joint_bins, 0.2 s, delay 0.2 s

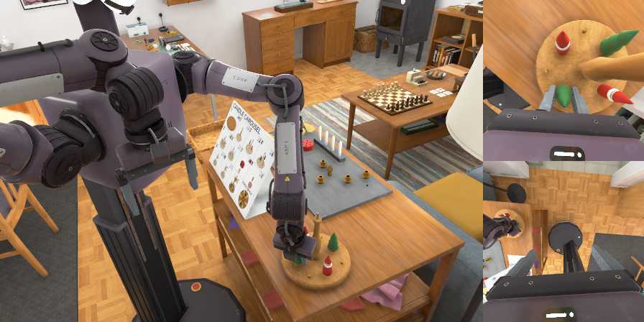R joints 163 47 -116 138 -75 54 -153, 292 -166 1241, 0 0 -100, -50 -87 0, 110. L joints 84 7 -127 78 -66 -3 73, 458 111 825, 0 26 -97, 100 -1 0, 31. Torso joints 817. Base. Camera 690 -514 1651, -43 70 -57, 88 47 -9

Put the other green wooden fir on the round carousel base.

129 128 128 127 127 130 127 255 126 128 129 126 128 127 127 1 125 128 128 128
